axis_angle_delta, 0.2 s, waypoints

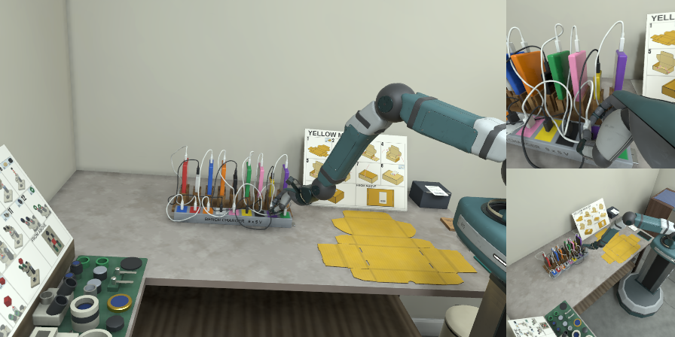R 480 -555 50, 66 -7 -74, -15 -99 -4, 5, tips 19 32 108, 19 57 110, 6 45 63. Base. Camera 719 731 707, -12 -92 -37, -99 9 10

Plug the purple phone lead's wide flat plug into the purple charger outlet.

position: 0.0 0.1 -0.2; rotation: -0.03 0.97 0.23 0.2; gripper: 0.0; thumb: 0.1 1.9 -1.2; index: 0.4 -2.2 -1.5; middle: 0.0 0.0 0.0
base: 0.0 0.0 0.0
